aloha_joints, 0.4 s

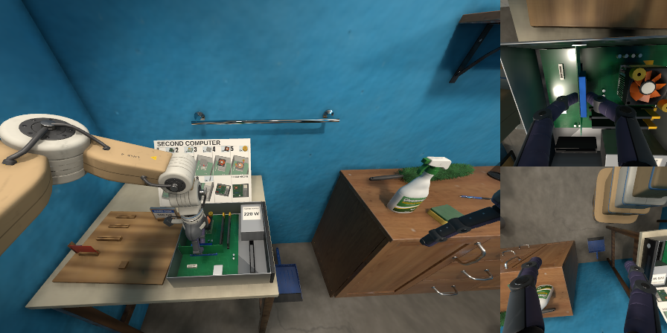R joints 158 49 -133 122 -82 39 59, 299 -365 1109, 0 0 -100, 0 100 0, 126, tips 0 -74 146, 0 74 147. L joints 99 22 -121 100 -62 5 -4, 372 203 848, -4 0 -100, 99 16 -4, 8, tips 0 11 145, 0 -13 147. Torso joints 510. Base. Camera 107 9 1393, 79 9 -61, 11 -99 0
[1.730, 0.376, -2.105, 1.745, -1.081, 0.080, -0.066, 0.06, 0.000, 0.011, 0.145, 0.000, -0.013, 0.147, 2.760, 0.864, -2.329, 2.128, -1.426, 0.687, 1.032, 1.00, 0.000, -0.074, 0.146, 0.000, 0.074, 0.147, 0.510, 0.000, 0.000, 0.000]

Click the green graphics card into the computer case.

[1.731, 0.377, -2.105, 1.745, -1.082, 0.082, -0.067, 0.09, 0.000, 0.013, 0.145, 0.000, -0.015, 0.146, 2.759, 0.863, -2.329, 2.126, -1.425, 0.686, 1.032, 1.00, 0.000, -0.074, 0.146, 0.000, 0.074, 0.147, 0.510, 0.000, 0.000, 0.000]
